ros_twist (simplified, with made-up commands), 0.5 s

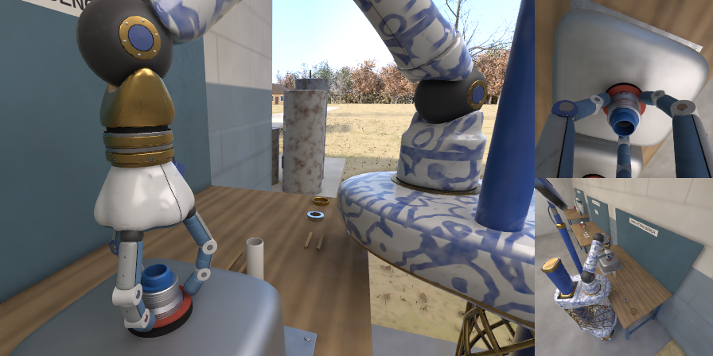R 181 518 145, 0 0 -100, -96 -27 0, 51, tips 0 -31 147, 30 17 147, -30 17 147. Base. Camera -91 616 349, 69 -67 -27, -70 -72 0

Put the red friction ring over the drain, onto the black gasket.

twist: {linear: {x: 0.000, y: 0.000, z: -0.006}, angular: {x: 0.00, y: 0.00, z: 0.00}}
gripper: {position: 0.051}
thumb: {thumb_x: 0.000, thumb_y: -0.020, thumb_z: 0.004}
index: {index_x: 0.017, index_y: 0.011, index_z: 0.004}
middle: {middle_x: -0.018, middle_y: 0.010, middle_z: 0.005}
cmd_vel: {linear: {x: 0.000, y: 0.000}, angular: {z: 0.000}}
